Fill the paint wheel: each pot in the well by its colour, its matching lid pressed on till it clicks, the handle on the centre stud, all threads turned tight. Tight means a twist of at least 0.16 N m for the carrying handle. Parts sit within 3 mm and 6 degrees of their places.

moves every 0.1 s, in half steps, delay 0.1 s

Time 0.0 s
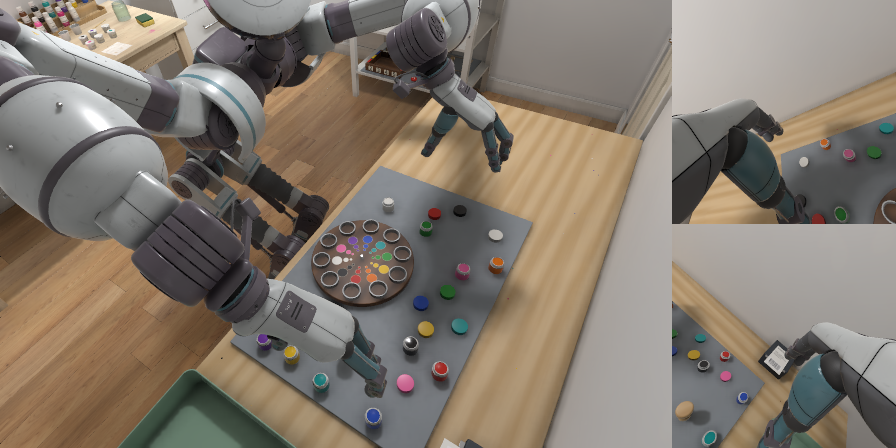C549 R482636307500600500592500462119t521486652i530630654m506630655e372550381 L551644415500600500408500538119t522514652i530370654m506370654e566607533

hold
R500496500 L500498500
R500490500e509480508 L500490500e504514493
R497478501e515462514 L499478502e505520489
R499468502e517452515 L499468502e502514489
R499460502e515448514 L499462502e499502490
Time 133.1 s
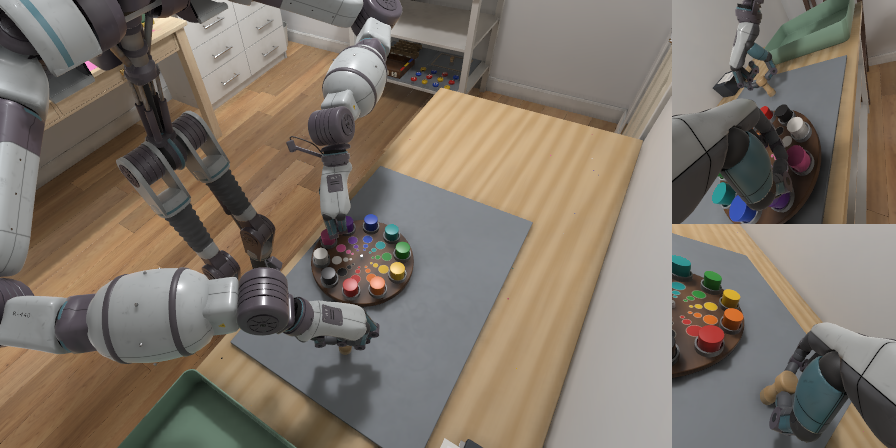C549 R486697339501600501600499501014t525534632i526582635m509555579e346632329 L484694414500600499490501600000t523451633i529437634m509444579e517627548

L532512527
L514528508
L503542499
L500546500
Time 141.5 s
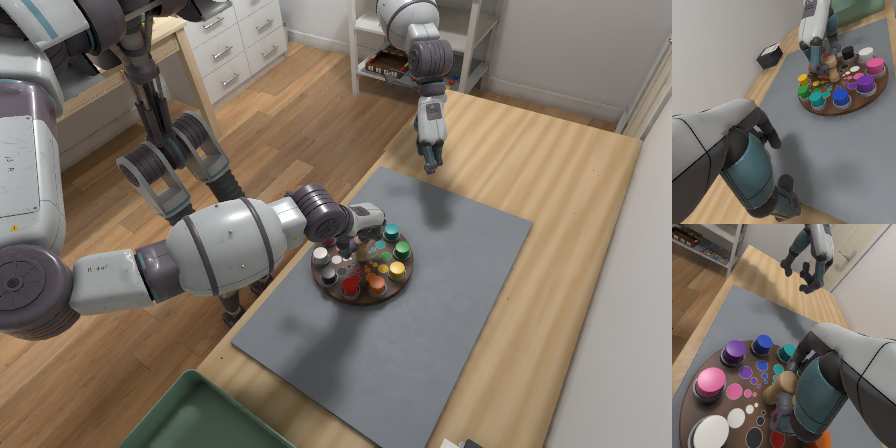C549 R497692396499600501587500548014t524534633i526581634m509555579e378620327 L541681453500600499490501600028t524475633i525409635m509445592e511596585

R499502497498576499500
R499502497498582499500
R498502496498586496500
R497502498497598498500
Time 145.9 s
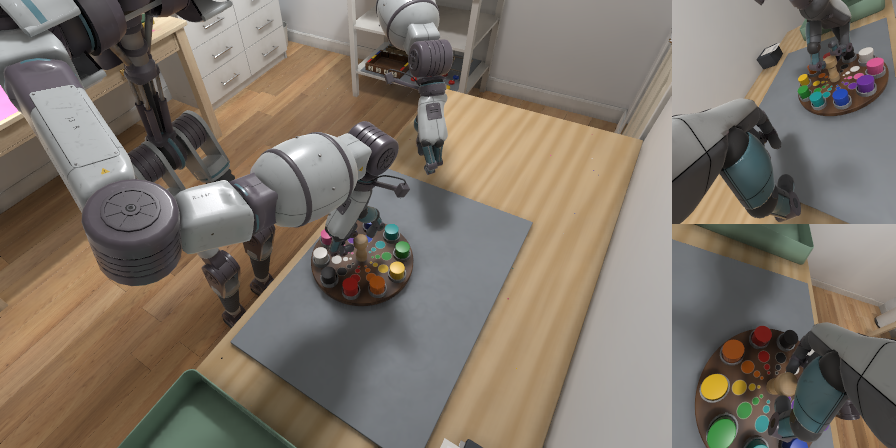C549 R497691398526595515415530457022t524528633i525588635m509554593e420604341 L542681453500600499490501600028t524475633i525409635m509445592e511596585

hold
R499500502498502499500t500504500i501497500
R498502503t500505500i501496500
R499502502500502500500i501496500
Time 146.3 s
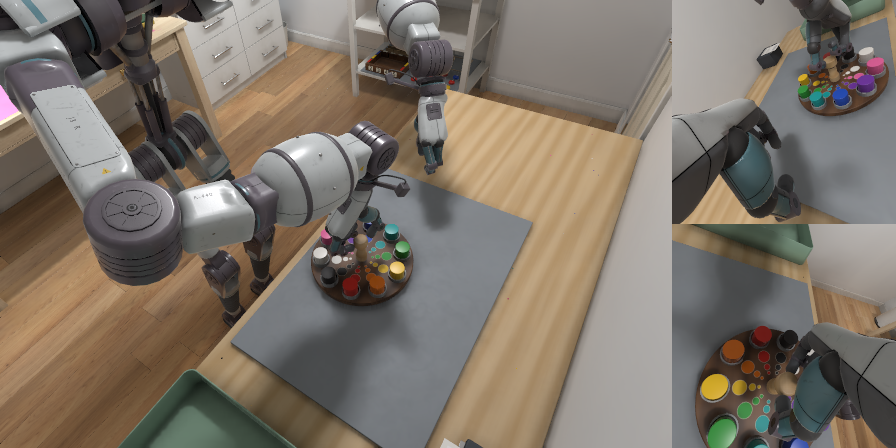C549 R496691398527595514414530458018t524531633i526586635m509554593e420604341 L542681453500600499490501600028t524475633i525409635m509445592e511596585

R500500500500504500500i500501500
R500500500500504500500t500500499i500498499
R500500500500512500500t501505498i501493498m500500497
R502500501500552500500t501510496i502488496m500499496e498512503
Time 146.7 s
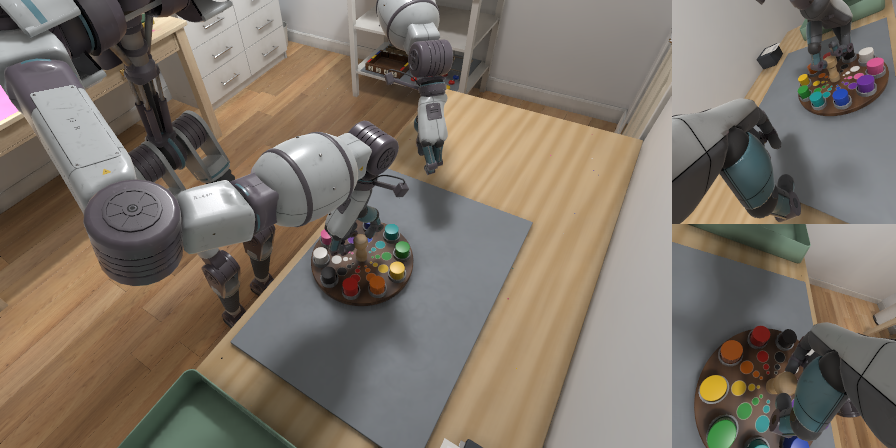C549 R496691398527595513413530460017t524532633i526585634m509554592e420604341 L542681453500600499490501600028t524475633i525409635m509445592e511596585

R503500502500594500500t501511496i501488496
R505500503500616500500t501513496i501487496m500500496e486534500
R503502502501622498500i502487496m500500496
R504502500501622498500m500500496e469530490
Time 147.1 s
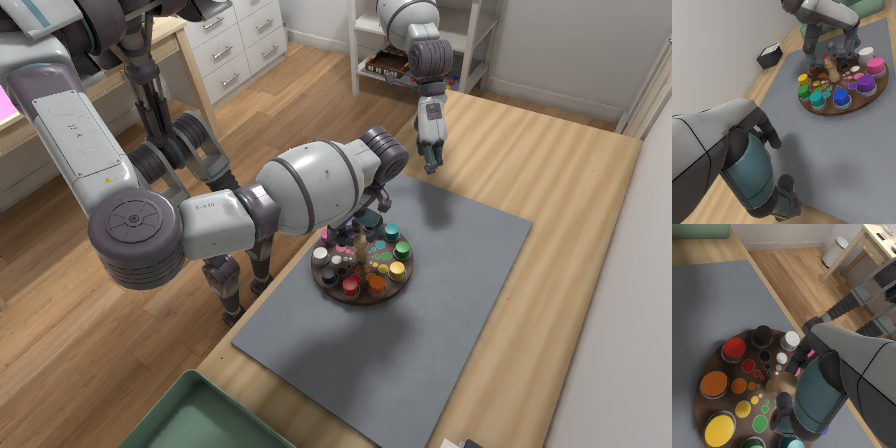C549 R497691398529595493407530522014t524534633i526583634m509554587e419609342 L542681453500600499490501600028t524475633i525409635m509445592e511596585

R506502499503620499500m500500496
R504504498503620499500m500500496
R504504498501620498500e452524479
R502504497501618498500t502513495m500501497
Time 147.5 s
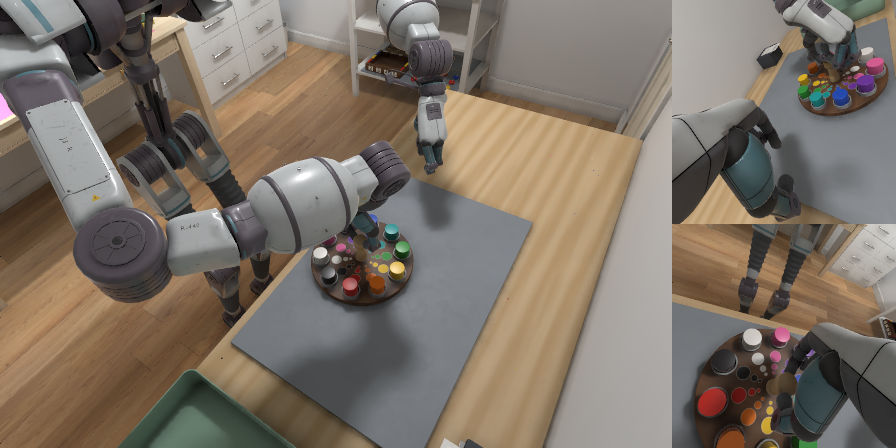C549 R498691397513595473456530585014t523533633i526582635m509554582e412615339 L542681453500600499490501600028t524475633i525409635m509445592e511596585

R502504497501612498500
R500504496501608498500e450514478
R499504497499604497500m500501499
R499506497499600497500
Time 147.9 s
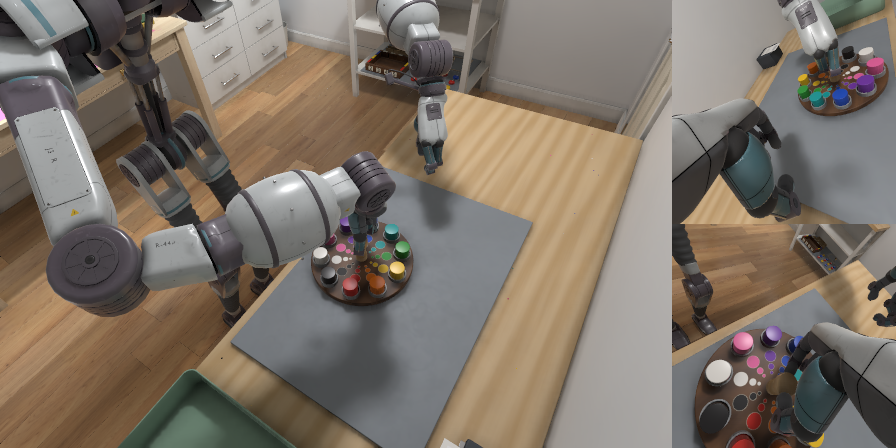C549 R497691396489595471531531590015t523533633i526582635m509555580e402618335 L542681453500600499490501600028t524475633i525409635m509445592e511596585

R497506498499600497500
R497506498499600497500e463516491
R497506498499600497500
R497506501498600499500
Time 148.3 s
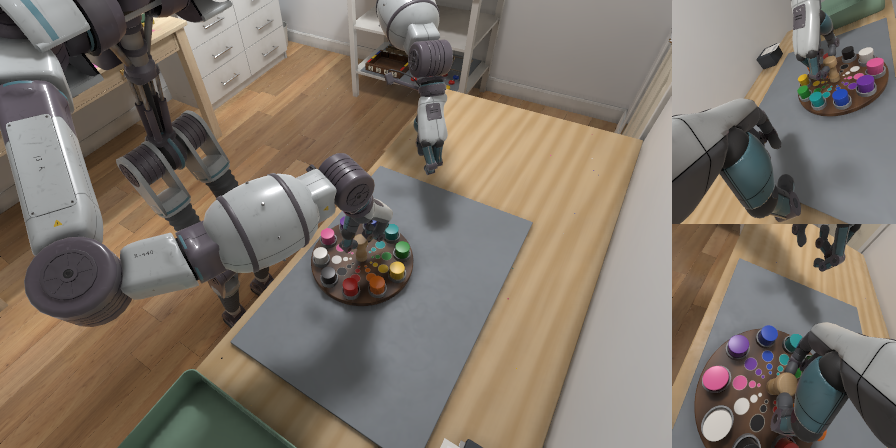C549 R496691395473595486583531547015t523533633i526582635m509556579e394621333 L542681453500600499490501600028t524475633i525409635m509445592e511596585

R497506501498602499500
R496506502498602499500e492534516
R496506502497604501500
R495506504497610501500
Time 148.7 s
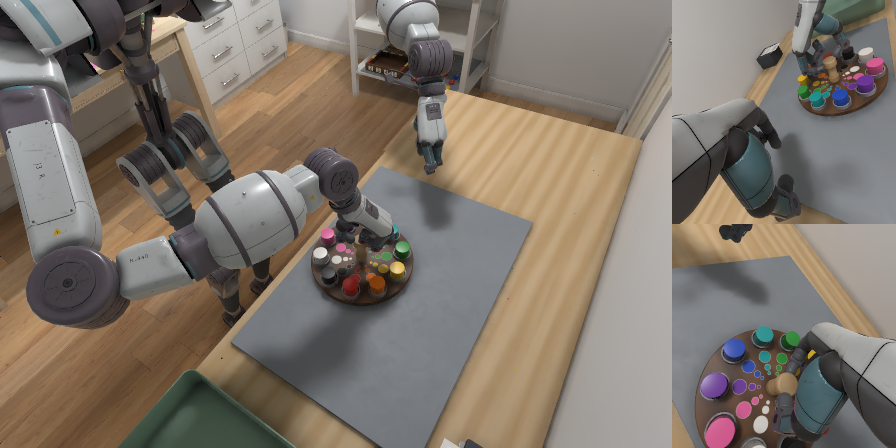C549 R495691396470595508593531480015t523533633i526582635m509556579e390627334 L541681453500600499490501600028t524475633i525409635m509445592e511596585

R495506504497614501500e520550536
R497506505496618502500
R496506507498620503500t504513496e536556556
R497504508498620503500e536560563
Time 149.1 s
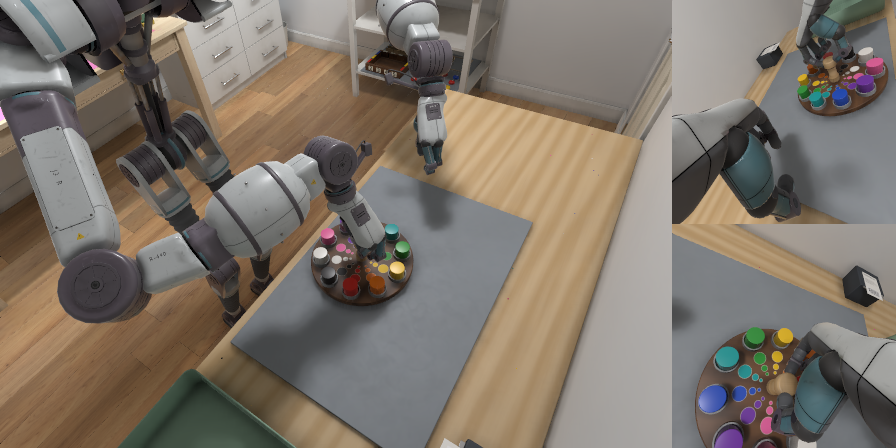C549 R495691397485595528548531418015t523533633i526582635m509556579e393637341 L541681453500600499490501600028t524475633i525409635m509445592e511597585

R497504508498616503500e537558566
R499506506498602503500e545516538
R500506507498590503500e551464501
R501504506498572503500e548448488
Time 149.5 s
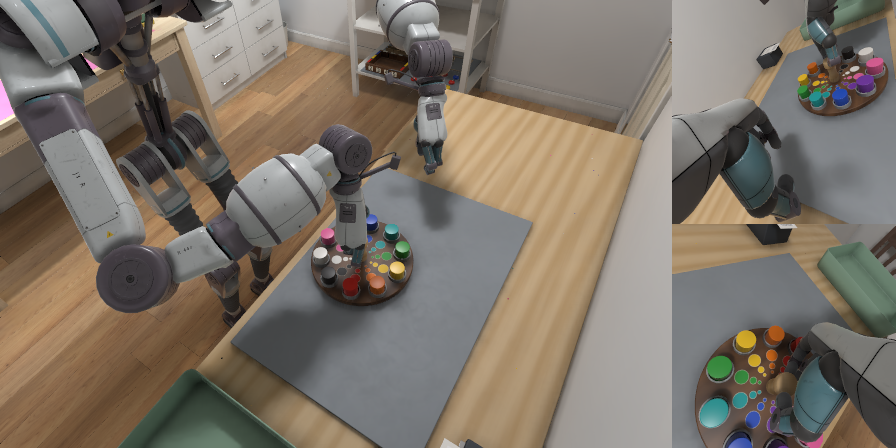C549 R495691398508595531475532408015t524533633i526582635m509556579e399646351 L541681453500600499490501600028t524475633i525409635m509445592e512597585

R502504504498540503500
hold
hold
R502504501502506501500t502511496i501490496e508492498
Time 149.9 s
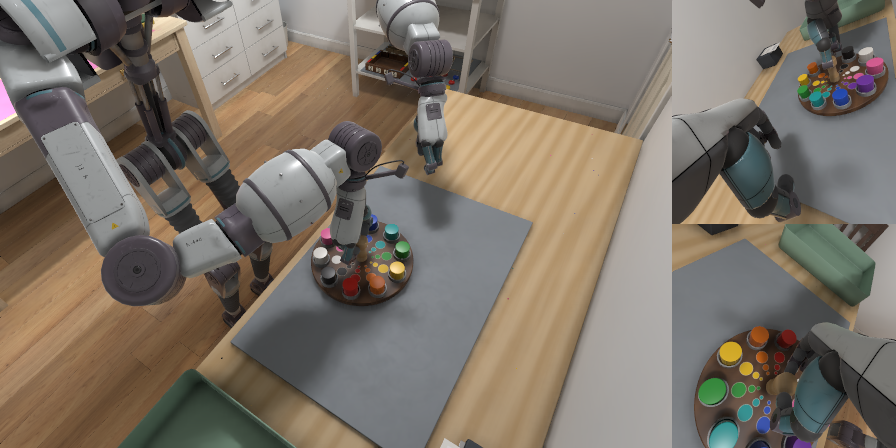C549 R496691398515595526452530418015t524533633i526582635m509556579e405640350 L542681453500600499490501600028t524475633i525409635m509445592e511596585

R502504501502514501500t501505499i500495499e511488497
R503502502501518503500t499500500i501500500e512488500
R502502504501508503500t500499500i500501500e509486496
R502504501500464500500
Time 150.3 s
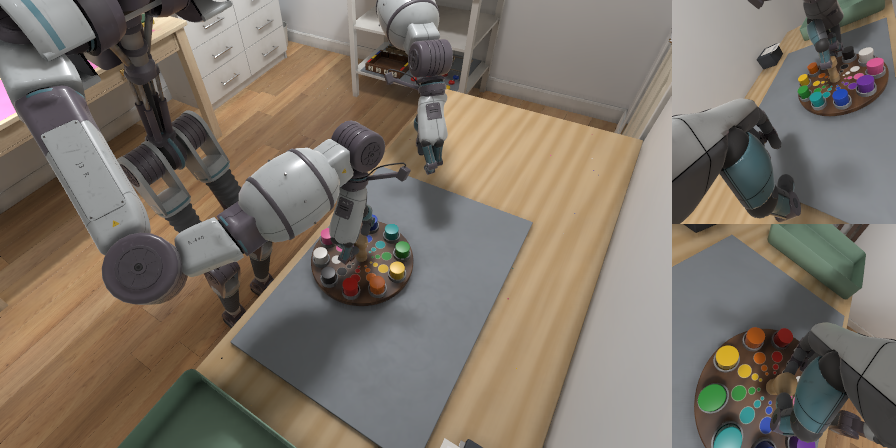C549 R496691398517595525444530423016t523533633i526584635m509556579e406638349 L542681453500600499490501600028t524475633i525409635m509445592e511596585

R501504498500414500500t501498500i500500499e489448458
R502500497502388501500t500497500i500501500
R502498497502384501500t500496500i500502500e475434449
R503502499502384501500
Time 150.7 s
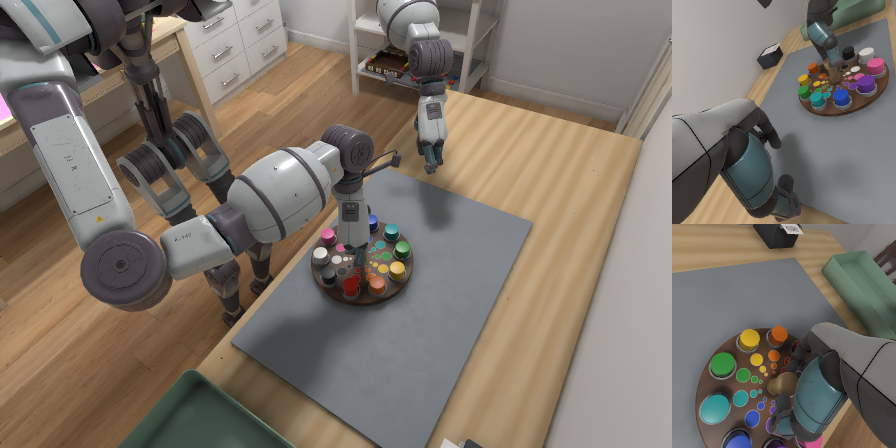C549 R495692398496595530506531405021t524529633i526586635m509556579e404626340 L542681453500600499490501600028t524475633i525409635m509445592e511596585

R506500499501382498500t500499500e469444455
R504502498501384498500t500501500
R502498497503384499500m500500501e468454464
R503498499503388499500m500499506
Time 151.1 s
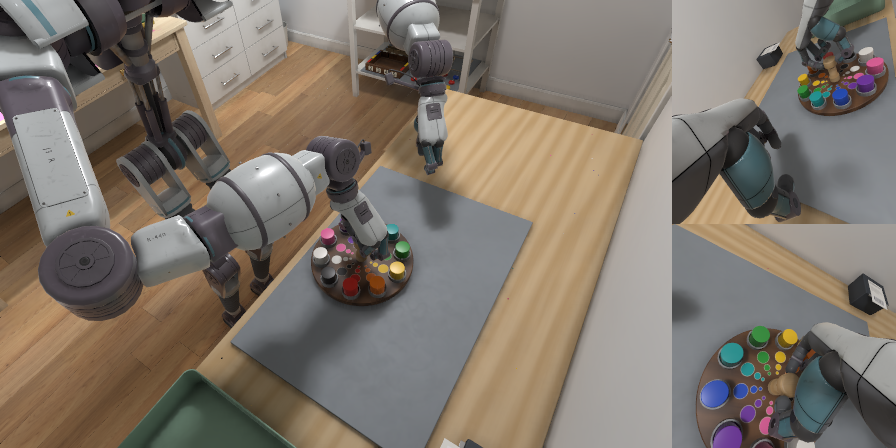C549 R495692397477595520568531434022t524529633i525587635m509556579e400618334 L542681453500600499490501600028t524475633i525409635m509445592e511596585

R504498500503394499500m500498509e482460477
R502502501503398499500m500498509
R503500502503402499500m500500507
R503500502503404499500e507464493
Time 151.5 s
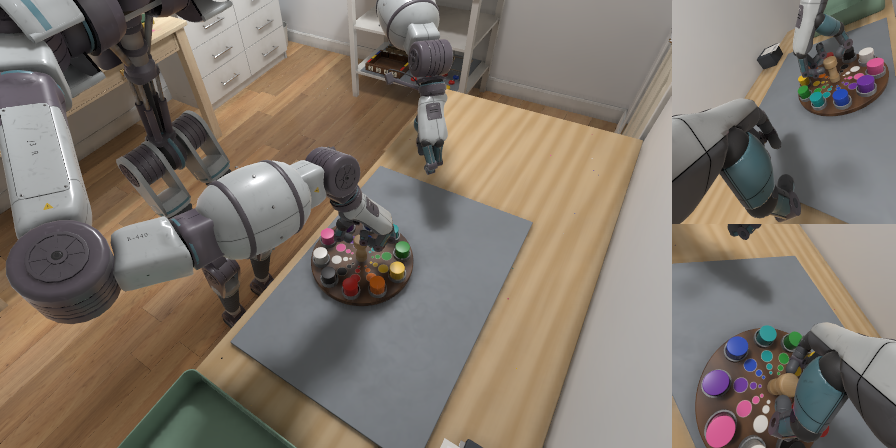C549 R496692396469595496595531508021t524529633i525587635m509554590e397609329 L542681453500600499490501600028t524475633i525409635m509445592e511596585

R502500501503406499500t500499500m500501503e518456494
R503498502503408499500
R501500503502408501500
R502500504502408501500
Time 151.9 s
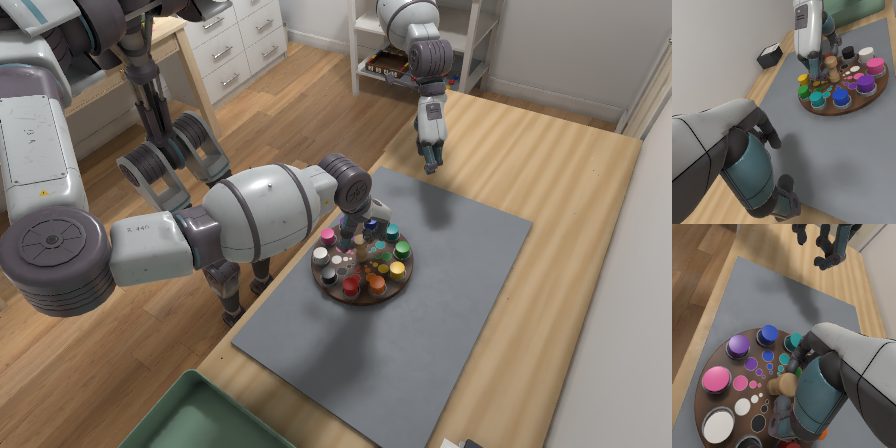C549 R496692396479595478569530565022t524529633i525587635m509555593e401602329 L542681453500600499490501600028t524475633i525409635m509445592e511596585

R502498504502406501500e533492516
R499500506501404503500
R500498504501400503500
R497500505501396503500
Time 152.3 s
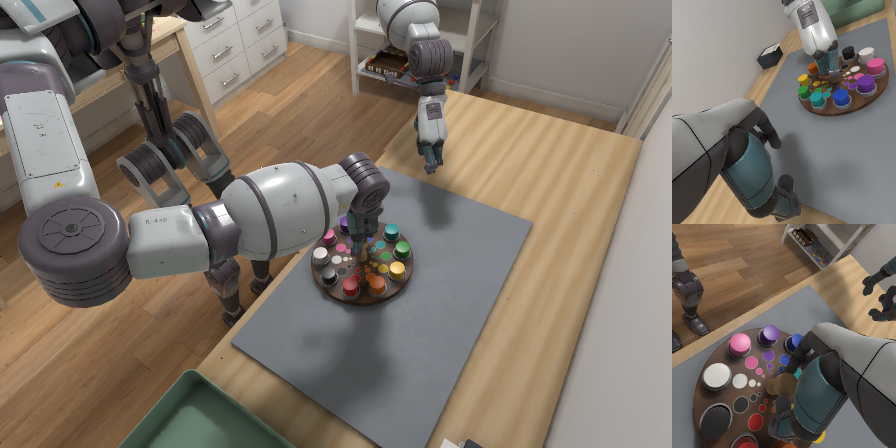C549 R497691396497595470512530595022t524529633i525587635m509555593e408601332 L542681453500600499490501600028t524475633i525409635m509445592e511596585

R497500505501392503500e547496527
R497500505499388502500
R496500502498386503500e549486528
R495502504498384503500
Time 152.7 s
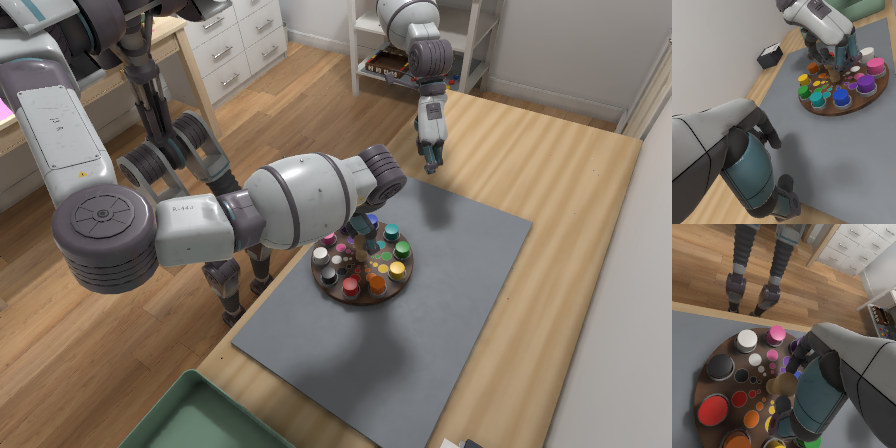C549 R498691397518595476449530580022t524529633i525587635m509555593e414601336 L542681453500600499490501600028t524475633i525409635m509445592e511596585

R496500500498384503500e540478523
R496500500499384502500
R496498500497384501500e529470514
R496500500497384501500
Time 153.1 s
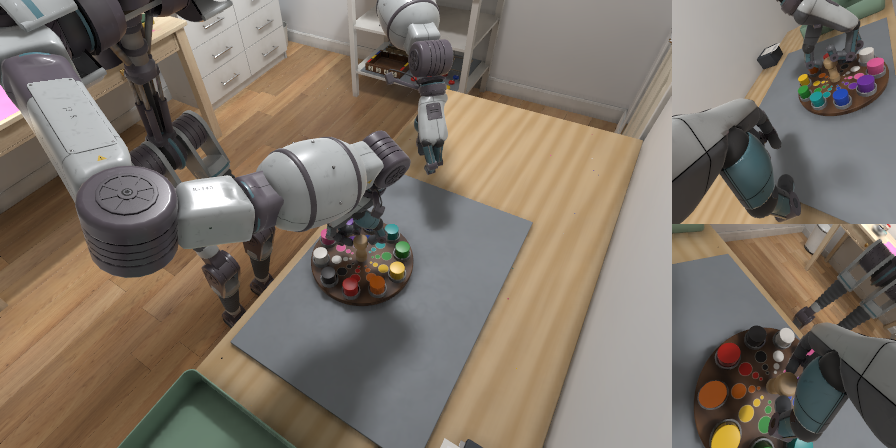C549 R497691398530595497406530516022t524529633i525587635m509555593e421597340 L542681453500600499490501600028t524475633i525409635m509445592e511596585

R497500498497392501500e517468506
R498500499497430501500
hold
hold
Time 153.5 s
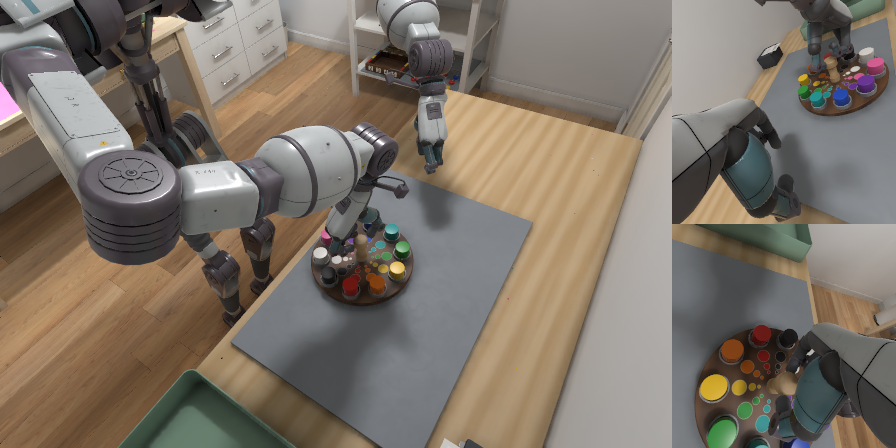C549 R496692398527595515415531458022t524529633i525587635m509555593e424592341 L542681453500600499490501600028t524475633i525409635m509445592e511596585

hold
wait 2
Rt500503500i500497500
Rt500505500i500495500
R500500500500502500500
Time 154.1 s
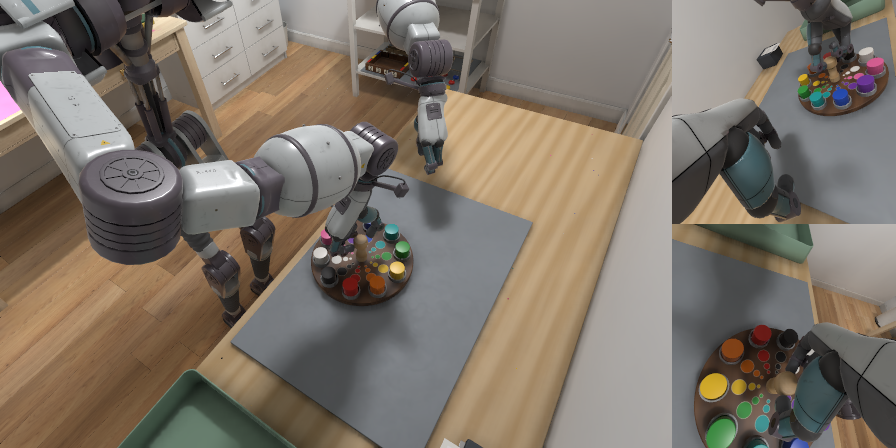C549 R496692398527595514414530458020t524530633i525586635m509555593e425592341 L542681453500600499490501600028t524475633i525409635m509445592e511596585

R500500500500504500500t500503500i500501500
R500500500500504500500t500500499i500497499
R500500500500512500500t501505498i501492497m500500497
R502500501500550500500t501510496i502487495m500499496
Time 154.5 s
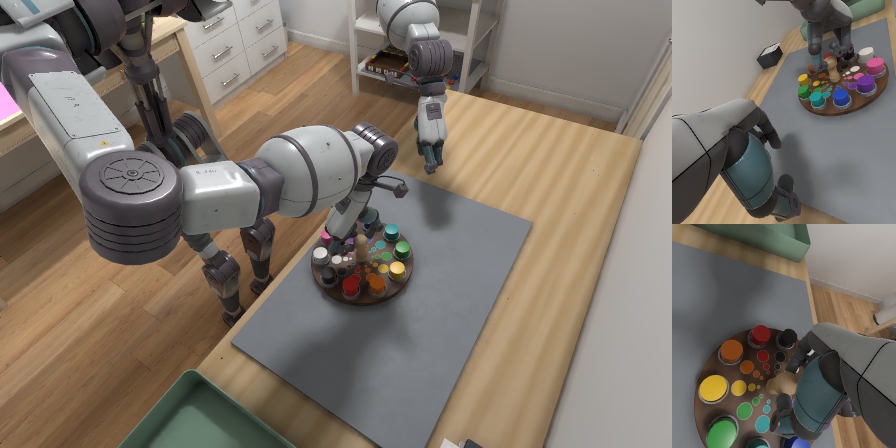C549 R496692398527595513413530460017t524532633i525585635m509555593e425592341 L542681453500600499490501600028t524475633i525409635m509445592e511596585

R503500502500594500500t501512496i502487495e491526499
R505500503500616500500t502513496i502487496m500500496
R506500501500622500500m500500496e477528488
R504502500501622498500i502487495m500500496
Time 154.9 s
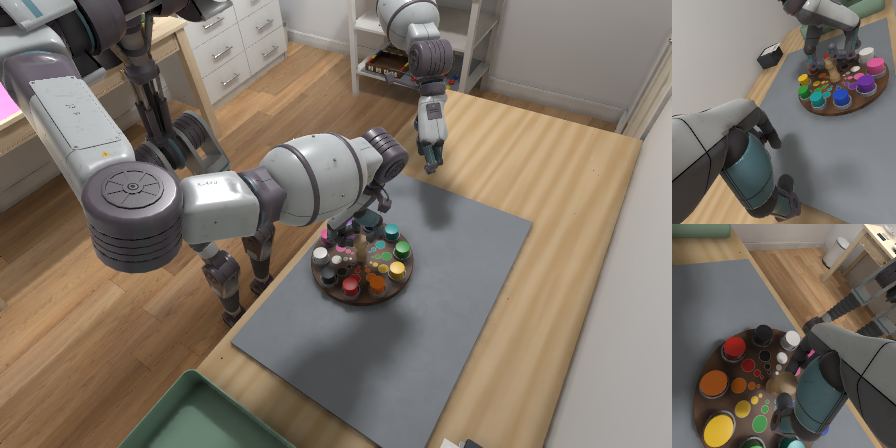C549 R497691398529595493407530521015t523533633i526582635m509554587e423597341 L542681453500600499490501600028t524475633i525409635m509445592e511596585

R504502498501622498500t502513495m500500496e462520478
R504502498503622499500m500500496
R502502497501622498500e451512472
R502504497501616498500m500500497
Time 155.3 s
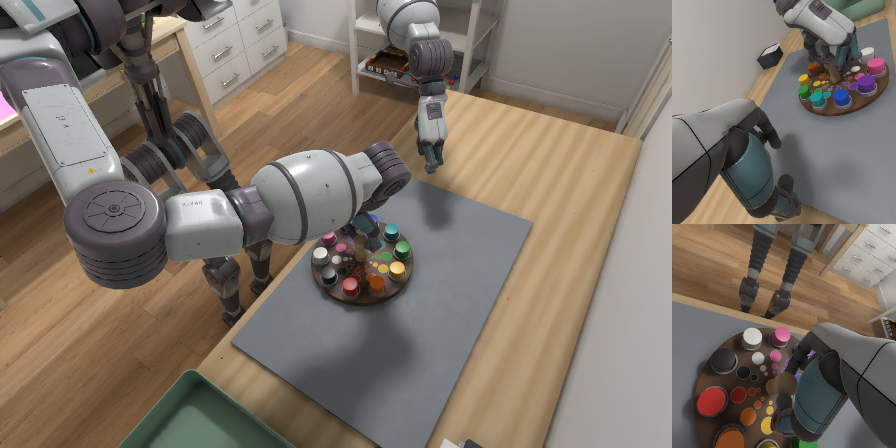C549 R498692397510595471466530589015t523533633i526582635m509554582e414602336 L542681453500600499490501600028t524475633i525409635m509445592e511596585

R500504496502610497500e453502470
R499504497502602497500m500501498
R498504496499598497500
R497504498499594497500
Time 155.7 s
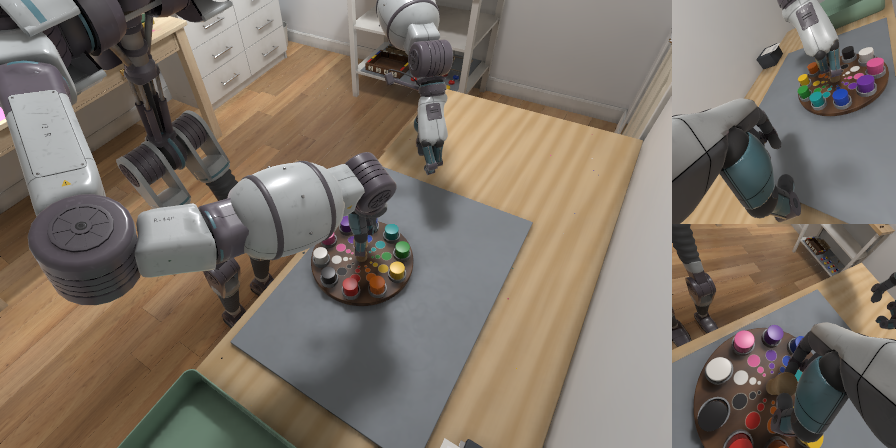C549 R497692396491595471527530591015t523533633i526582634m509555580e408602332 L542681453500600499490501600028t524475633i525409635m509445592e511596585

R498504499499594497500
R496504500501594498500
R496504500499594497500
R496504502498592499500
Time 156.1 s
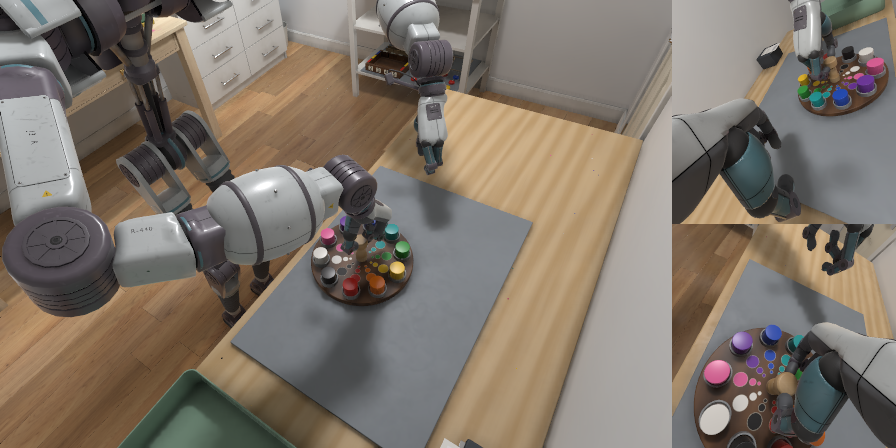C549 R496692395474595483578531554015t523533633i526582634m509555579e401603329 L542681453500600499490501600028t524475633i525409635m509445592e511596585

R496504502498592499500
R496504502498596499500
R495504504498600499500e496532510
R497504505498602499500
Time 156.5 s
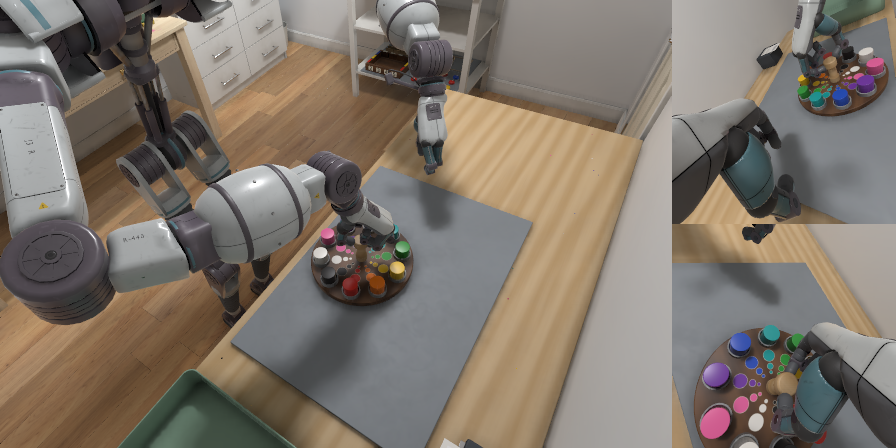C549 R496692396469595503595531493015t522533633i526582634m509555579e396608329 L541681453500600499490501600028t524475633i525409635m509445592e511596585

R497504505497606501500e515536521
R496504507497610501500
R497504508497616501500t505513495i502488496m500501499e533546535
R497504508499620502500e537550539
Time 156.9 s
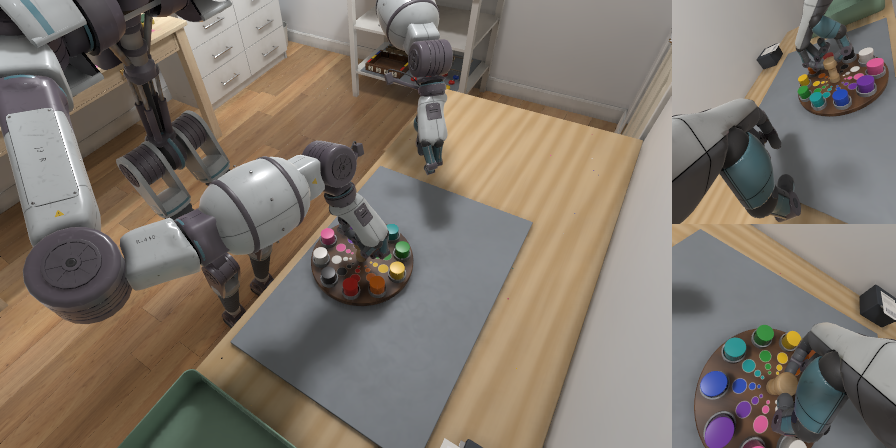C549 R495692397483595526555531423015t522533633i526582635m509555579e398618334 L541681453500600499490501600028t524475633i525409635m509445592e511596585

R499504509498622503500e540556546
R500504507498622503500e538562552
R502504508498622503500
R503504507498602503500e526556552
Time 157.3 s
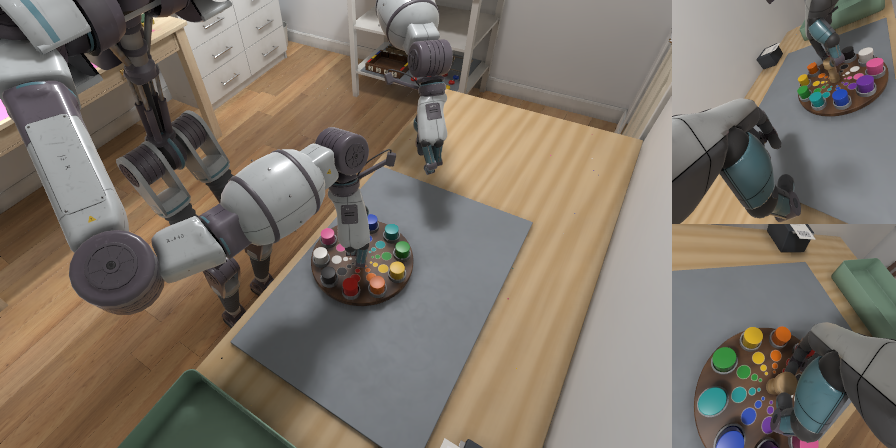C549 R495692398505595531486531406015t524533633i526582635m509556578e403627340 L541681453500600499490501600028t524475633i525409635m509445592e511596585

R502504504498558503500
R503504502499520502500
hold
hold
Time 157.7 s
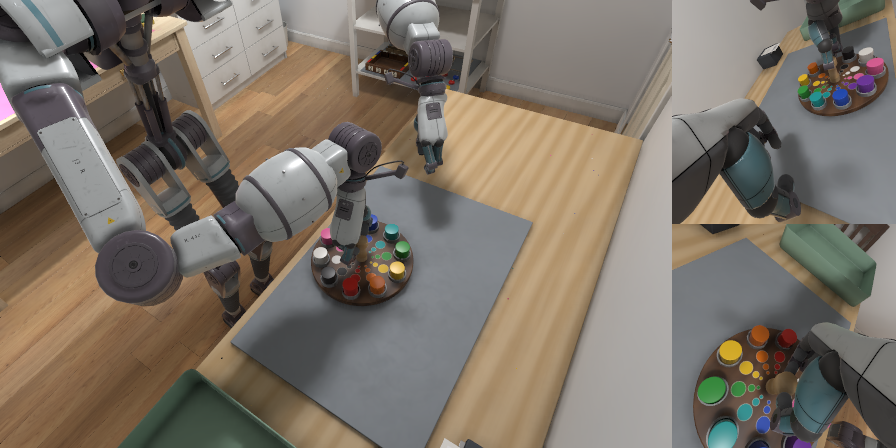C549 R495692398515595526453530417015t524533633i526582635m509556578e406635347 L541681453500600499490501600028t524475633i525409635m509445592e511596585

R504502500502506501500t502508497i501492497e507494500
R503502502502514501500t500501500i500498500e510490499
R503500502502518501500t500499500i500500501e510490499
R503500499i500500499e509486496
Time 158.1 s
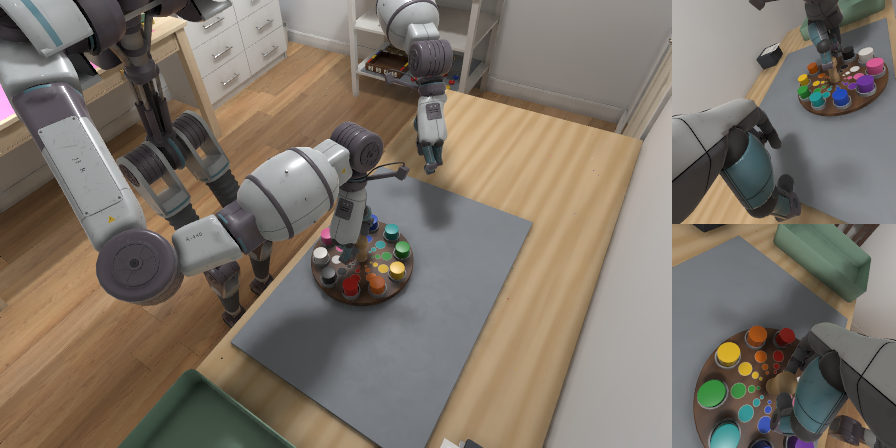C549 R496692398517595525446530422017t524533633i525584635m509556578e408633347 L542681453500600499490501600028t524475633i525409635m509445592e511596585

R503502499500466500500t500499499i500500499e501468479
R504502498500416500500t500499500
R503500495500388500500t500496500i500502500e481440455
R502500497502384501500t500496500
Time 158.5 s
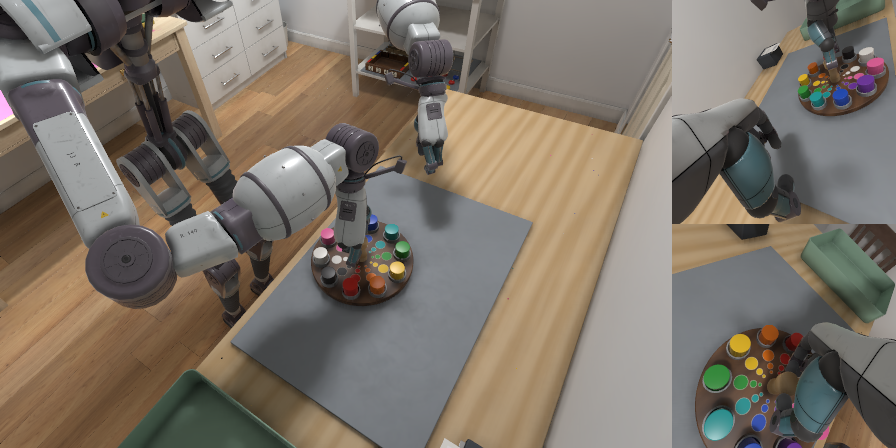C549 R496692398506595530477530407019t524531633i525586635m509556578e407628343 L542681453500600499490501600028t524475633i525409635m509445592e511596585

R501500498502390501500t500498500
R503500499503396499500
R504500498501394498500
R504500498501390498500
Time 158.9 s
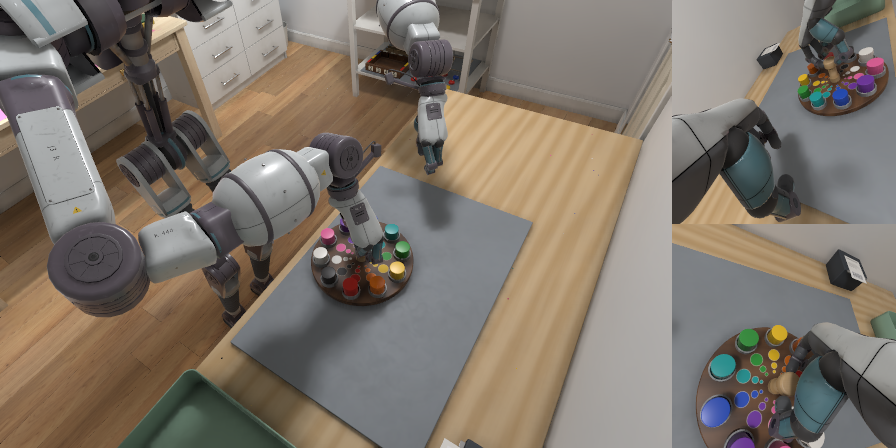C549 R495692397480595524557531424023t524529633i525587635m509556578e401616334 L542681453500600499490501600028t524475633i525409635m509445592e511596585

R503500499503390499500m500499505e473462471
R504498500503392499500m500498509
R504498500503396499500m500498509e487464483
R503500502503400499500m500500507
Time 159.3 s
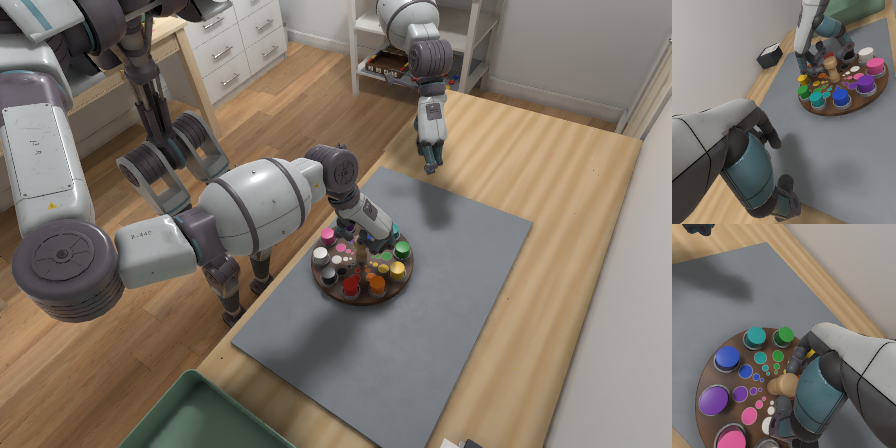C549 R495692396469595503594531486021t524529633i525587635m509554587e398608329 L542681453500600499490501600028t524475633i525409635m509445592e511596585

R503500502503404499500m500500506
R502502501503406499500e509474496
R502498501503408499500
R502496504502410501500
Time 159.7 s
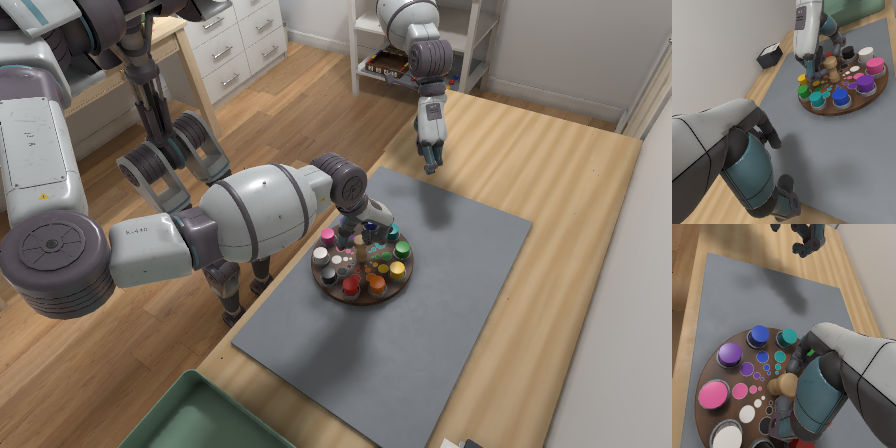C549 R496692396473595485585531542021t524529633i525587635m509554592e399604329 L542681453500600499490501600028t524475633i525409635m509445592e511596585

R501500506503408502500
R501500506503406502500
R501500503502404501500e534496517
R500500504499402502500
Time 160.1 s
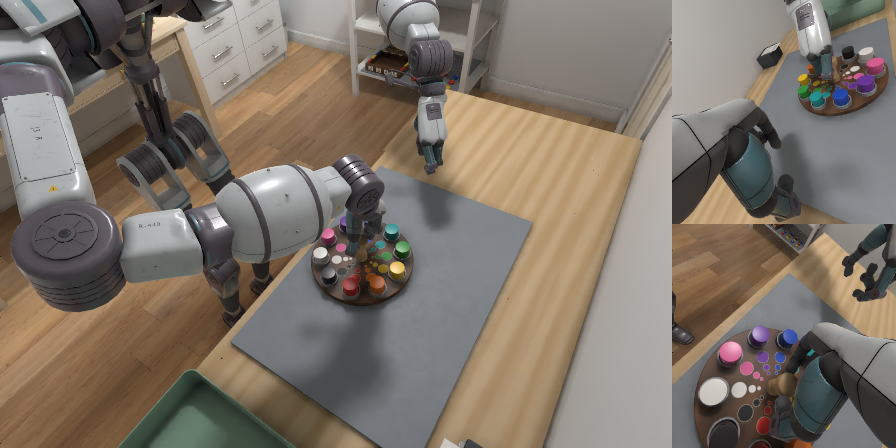C549 R497692396488595473541530586021t524529633i525587635m509554592e403602330 L542681453500600499490501600028t524475633i525409635m509445592e511596585

R498498503499398502500
R497500505501394503500e545498526
R498500503501388503500
R498498503499386502500
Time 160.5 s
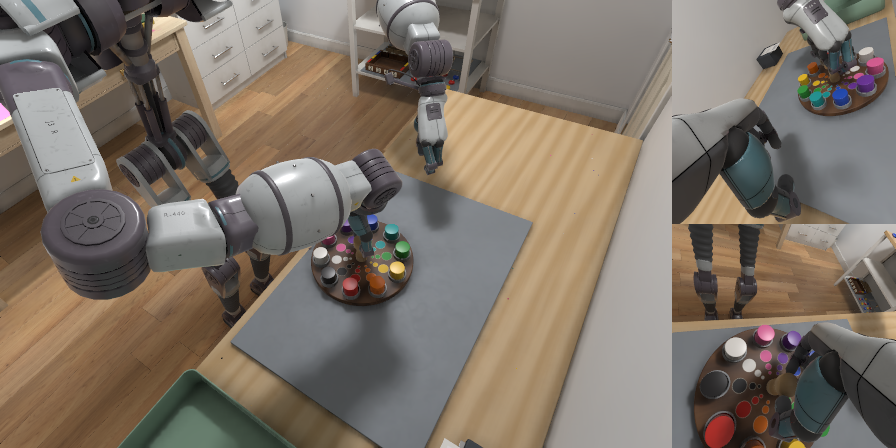C549 R498692396513595473462530588021t524529633i525587635m509554592e413601336 L542681453500600499490501600028t524475633i525409635m509445592e511596585

R495500504498384503500e547486527
R494500501496384502500
R496500500496384502500e538474522
R494500499499386502500
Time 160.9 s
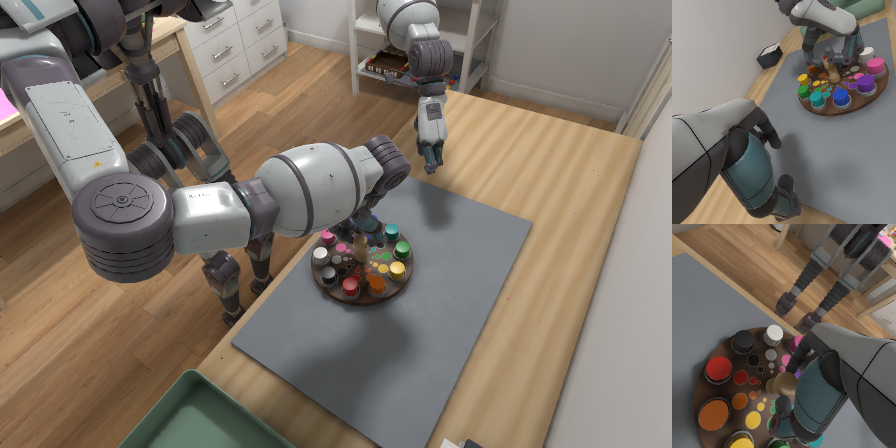C549 R497692397528595489414531540021t524529633i525587635m509554592e419599339 L542681453500600499490501600028t524475633i525409635m509445592e511596585

R496498500499384502500e526468511
R494502499497386501500
R498500499497418501500
R500498500497462501500
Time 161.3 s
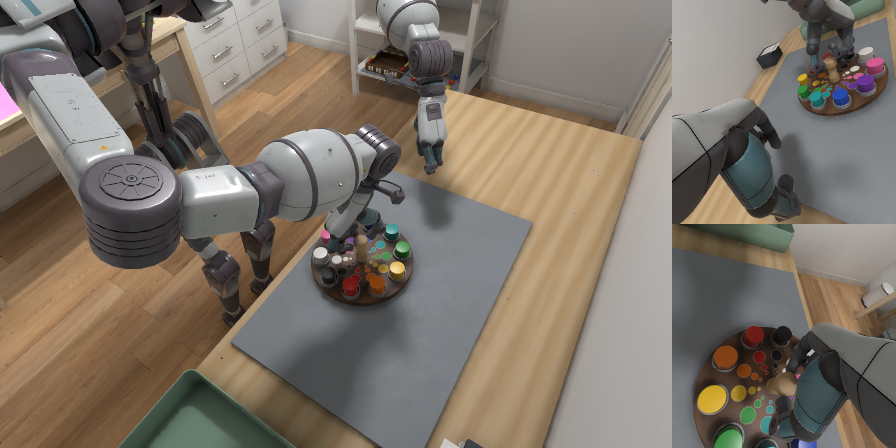C549 R496692398528595513411531465021t524529633i525587635m509554592e424593341 L542681453500600499490501600028t524475633i525409635m509445592e512597585

hold
hold
hold
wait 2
R498500499
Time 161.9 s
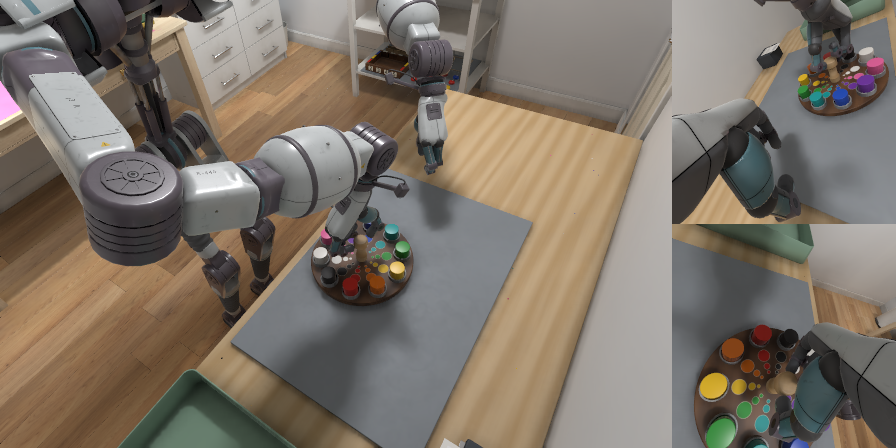C549 R497692398527595514415530458021t524529633i525587635m509554592e425592341 L542681453500600499490501600028t524475633i525409635m509445592e512596585

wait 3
Rt501502500i500498500
R500500500500502500500t500505500i500496500
hold
R501500498500504500500i500496500
